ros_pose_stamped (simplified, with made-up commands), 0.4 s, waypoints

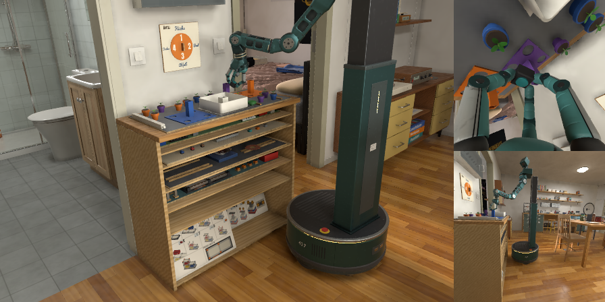R 533 268 930, 59 -1 -81, 77 32 56, 27, tips 0 -36 154, 13 8 155, -13 8 155. Base. Camera -1066 1473 1307, 76 -54 -37, -60 -80 -4
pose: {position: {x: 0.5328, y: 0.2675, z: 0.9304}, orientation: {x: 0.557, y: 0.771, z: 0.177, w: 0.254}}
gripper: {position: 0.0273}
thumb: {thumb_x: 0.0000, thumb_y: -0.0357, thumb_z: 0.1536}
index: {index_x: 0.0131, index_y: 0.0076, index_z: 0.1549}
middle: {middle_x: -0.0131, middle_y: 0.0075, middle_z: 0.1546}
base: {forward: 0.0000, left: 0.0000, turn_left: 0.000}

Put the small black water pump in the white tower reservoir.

pose: {position: {x: 0.5018, y: 0.3066, z: 0.9356}, orientation: {x: 0.736, y: 0.629, z: 0.126, w: 0.215}}
gripper: {position: 0.0123}
thumb: {thumb_x: 0.0000, thumb_y: -0.0172, thumb_z: 0.1479}
index: {index_x: 0.0058, index_y: 0.0034, index_z: 0.1517}
middle: {middle_x: -0.0061, middle_y: 0.0036, middle_z: 0.1514}
